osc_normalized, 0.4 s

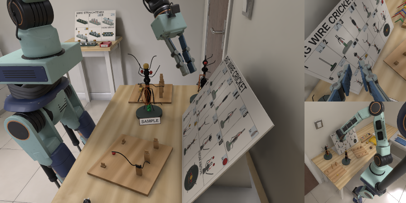R 558 -55 238, 42 -42 -80, -72 -69 -1, 22. Base. Camera 532 -727 489, -12 86 -49, 99 12 -5

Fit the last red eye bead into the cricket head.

[-0.188, -0.509, -0.100, -0.027, -0.015, 0.437, 0.68, 0.000, 0.000, 0.000]
